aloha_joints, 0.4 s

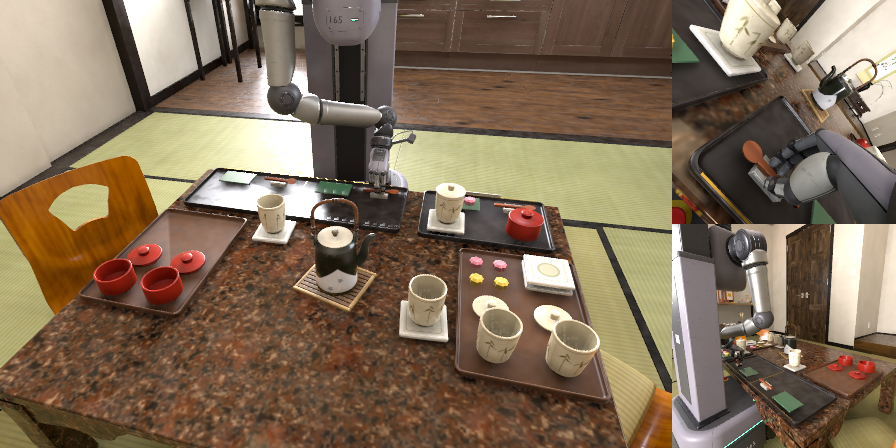R joints 13 6 70 88 -22 96 -60, 137 100 356, 0 0 -100, 98 -17 0, 10, tips 12 26 105, 21 48 106, 5 49 106, -8 35 49. Torso joints 525. Base. Camera 1207 76 996, -81 -8 -58, -8 100 -3
[0.224, 0.109, 1.219, 1.535, -0.383, 1.683, -1.051, 0.12, 0.012, 0.026, 0.105, 0.021, 0.048, 0.106, 0.005, 0.049, 0.106, -0.008, 0.035, 0.049, 0.525, 0.000, 0.000, 0.000]

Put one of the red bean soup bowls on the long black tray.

[0.223, 0.109, 1.220, 1.535, -0.383, 1.683, -1.051, 0.22, 0.013, 0.023, 0.105, 0.021, 0.055, 0.106, 0.005, 0.054, 0.106, -0.008, 0.034, 0.054, 0.525, 0.000, 0.000, 0.001]
